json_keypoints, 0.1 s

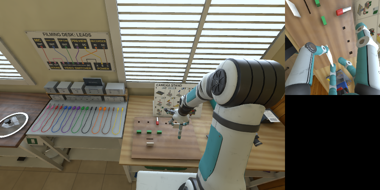R 500 -32 971, 12 1 -99, 31 -95 3, 44, tips 0 -31 146, 92 -30 144, 14 20 143, -19 28 147, -96 -31 143. Base. Camera 23 190 1720, 70 3 -71, 4 -100 0
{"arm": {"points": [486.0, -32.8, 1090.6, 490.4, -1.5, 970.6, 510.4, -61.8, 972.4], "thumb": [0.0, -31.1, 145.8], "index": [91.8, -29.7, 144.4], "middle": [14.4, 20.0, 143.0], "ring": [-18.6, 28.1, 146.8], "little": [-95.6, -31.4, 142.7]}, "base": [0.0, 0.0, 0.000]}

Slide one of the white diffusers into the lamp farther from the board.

{"arm": {"points": [496.8, -92.9, 1107.4, 503.7, -69.9, 987.3, 518.6, -116.0, 989.2], "thumb": [0.0, -22.2, 142.0], "index": [91.3, -29.4, 144.7], "middle": [14.8, 20.4, 143.4], "ring": [-14.2, 16.1, 142.6], "little": [-99.7, -32.8, 139.8]}, "base": [-0.1, 0.0, 0.000]}
